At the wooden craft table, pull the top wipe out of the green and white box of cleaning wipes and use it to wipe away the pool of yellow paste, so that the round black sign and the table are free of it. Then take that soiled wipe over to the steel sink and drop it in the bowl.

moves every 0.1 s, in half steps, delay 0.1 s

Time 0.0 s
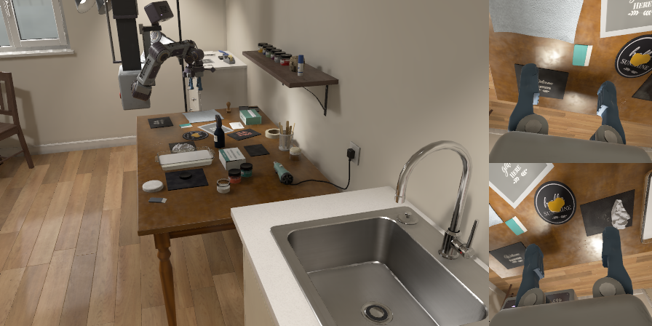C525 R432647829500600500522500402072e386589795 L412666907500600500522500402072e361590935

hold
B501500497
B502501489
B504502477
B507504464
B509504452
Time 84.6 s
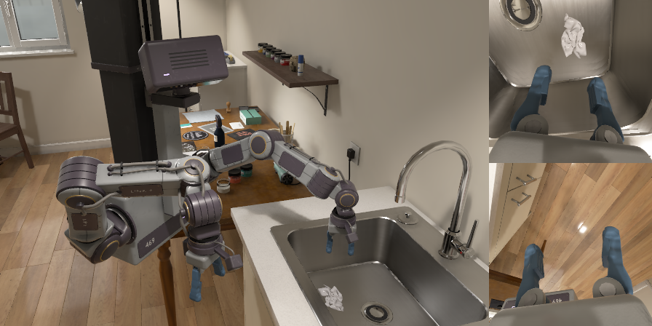C525 R470648415500600500448500415072e413589423 L558681487500600501402500522048e507612523

L486382498
L484376498500500500505
L486386498
L488402498e472484482
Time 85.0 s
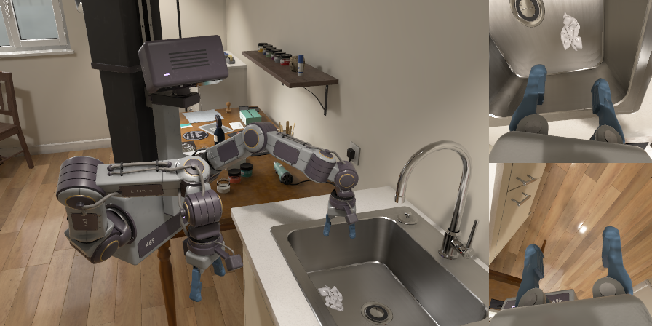C525 R470648415500600500448500415072e413589423 L556665487501600501402500522058e502606522

L490432498e482494482
L494460498e490500486
Le496500492
hold
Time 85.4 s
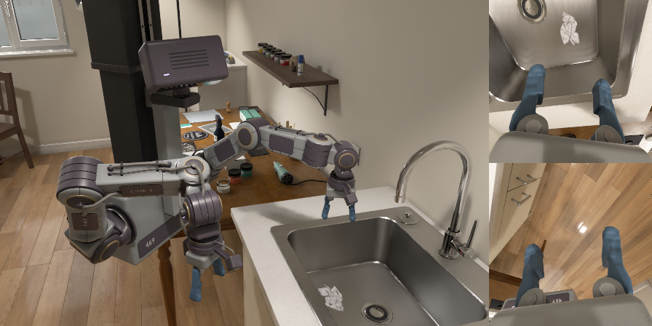C525 R470647415500600500448500415072e413589423 L555653486501600501402501522058e499603520

hold
hold
hold
hold
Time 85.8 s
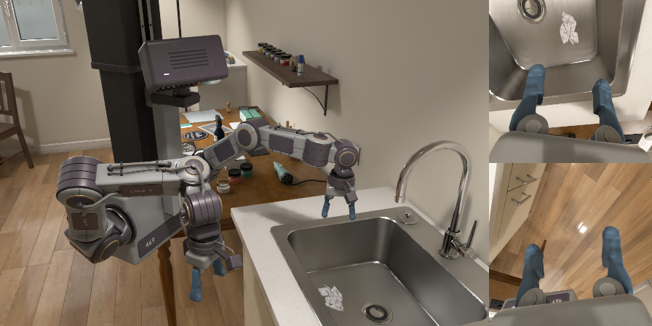C525 R470647415500600500448500415072e413589423 L554652486500600501402500522058e498603520

hold
hold
hold
hold
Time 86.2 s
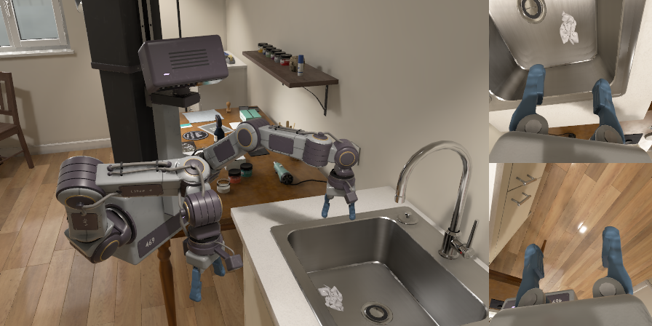C525 R470648415500600500448500415072e413589423 L554652486500600501402500522058e498603520

hold
hold
hold
hold
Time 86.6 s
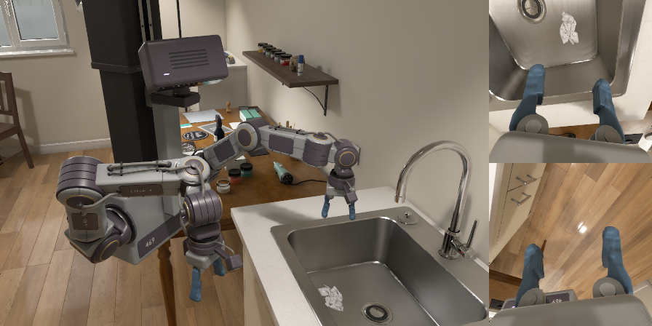C525 R470648415500600500448500415072e413589423 L554652486500600501402500522058e498603520

hold
hold
hold
hold
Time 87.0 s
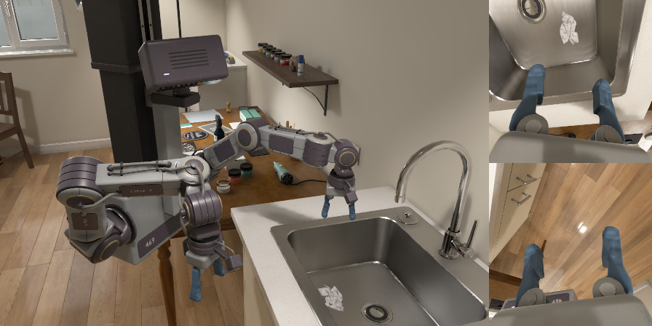C525 R470648415500600500448500415072e413589423 L554652486500600501402500522058e498603520

hold
hold
hold
hold
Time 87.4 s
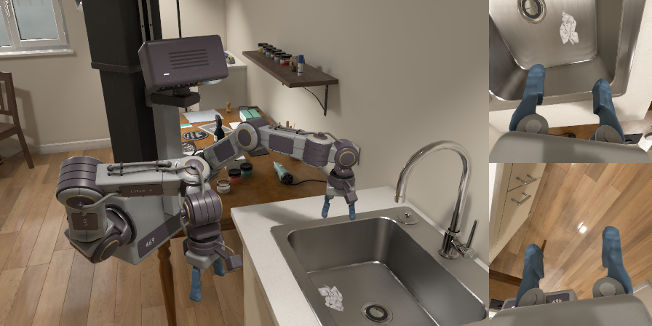C525 R470648415500600500448500415072e413589423 L554652486500600501402500522058e498603520

hold
hold
hold
hold
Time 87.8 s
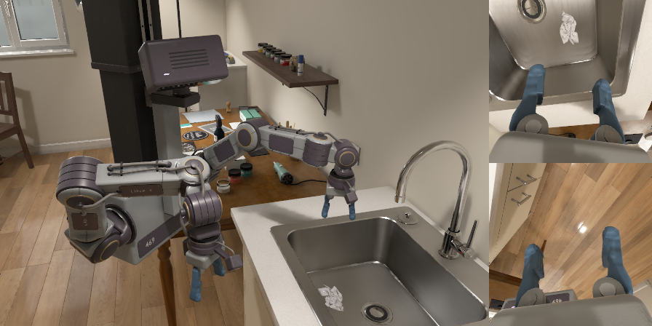C525 R470648415500600500448500415072e413589423 L554652486500600501402500522058e498603520

hold
hold
hold
hold
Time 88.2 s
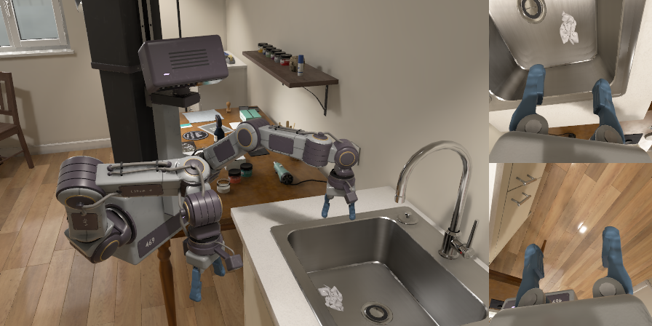C525 R470648415500600500448500415072e413589423 L554652486500600501402500522058e498603520

done
